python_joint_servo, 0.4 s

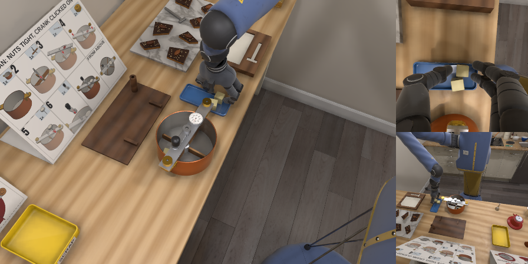R joints 118 25 -129 110 -75 13 -19, 710 -223 47, -3 -29 -96, -100 -8 6, 42, tips 0 -33 176, 15 32 178, -15 32 178. Torso joints 655. Camera 467 454 901, 22 -50 -84, -86 -50 7
arm.servo_j([2.060, 0.441, -2.256, 1.922, -1.301, 0.230, -0.329])
arm.gripper.move(0.042)
arm.move_thumb(0.000, -0.033, 0.176)
arm.move_index(0.015, 0.032, 0.178)
arm.move_middle(-0.015, 0.032, 0.178)
torso.move(0.655)

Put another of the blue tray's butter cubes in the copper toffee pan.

arm.servo_j([2.043, 0.441, -2.259, 1.921, -1.293, 0.212, -0.325])
arm.move_index(0.015, 0.033, 0.178)
